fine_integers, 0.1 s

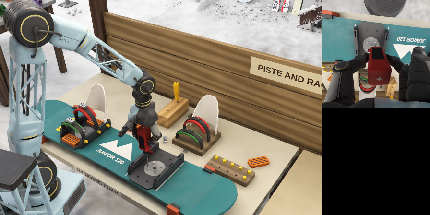R 433 -253 222, 0 4 -100, 25 97 4, 34, tips 0 -28 174, 30 106 172, 0 30 178, -30 95 176. Base. Camera -652 -810 1239, 75 33 -58, 36 -93 -6
43259,-25258,22159,-3947,-31073,-602,3437,0,-2809,17433,3034,10613,17153,0,2958,17800,-3034,9503,17636,0,0,0

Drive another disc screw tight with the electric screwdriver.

44841,-25743,23650,-4059,-31084,-564,1953,0,734,15843,3034,10817,17052,0,-2592,14724,-3034,9466,17653,2,0,3
